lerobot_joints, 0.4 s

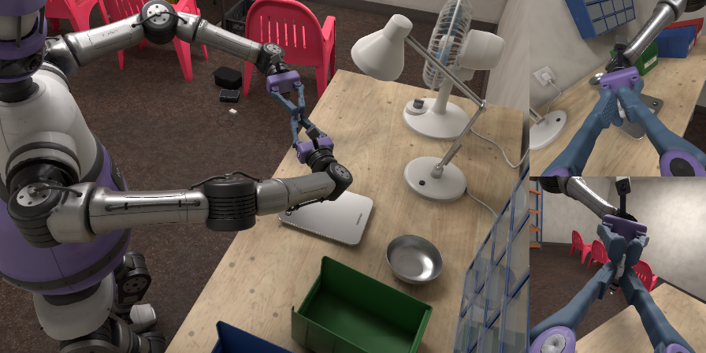R joints 90 18 -128 46 -135 -74 59, 646 -46 1085, 0 99 12, 100 0 1, 5. L joints 99 11 -128 49 -147 -61 71, 646 -36 1117, -2 -99 -15, -100 2 -2, 2. Torso joints 271. Camera 241 -880 1823, 24 66 -71, 94 -35 -1
{"right_j1.pos": 89.9, "right_j2.pos": 17.8, "right_j3.pos": -128.2, "right_j4.pos": 46.5, "right_j5.pos": -135.0, "right_j6.pos": -73.8, "right_j7.pos": 59.2, "right_grip.pos": 5, "left_j1.pos": 98.8, "left_j2.pos": 10.6, "left_j3.pos": -127.7, "left_j4.pos": 48.5, "left_j5.pos": -146.8, "left_j6.pos": -60.7, "left_j7.pos": 71.0, "left_grip.pos": 2, "t1.pos": 270.8}

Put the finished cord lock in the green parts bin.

{"right_j1.pos": 89.9, "right_j2.pos": 17.8, "right_j3.pos": -128.2, "right_j4.pos": 46.5, "right_j5.pos": -135.0, "right_j6.pos": -73.9, "right_j7.pos": 59.2, "right_grip.pos": 0, "left_j1.pos": 98.7, "left_j2.pos": 10.3, "left_j3.pos": -127.7, "left_j4.pos": 48.3, "left_j5.pos": -146.9, "left_j6.pos": -60.5, "left_j7.pos": 71.0, "left_grip.pos": 0, "t1.pos": 270.8}
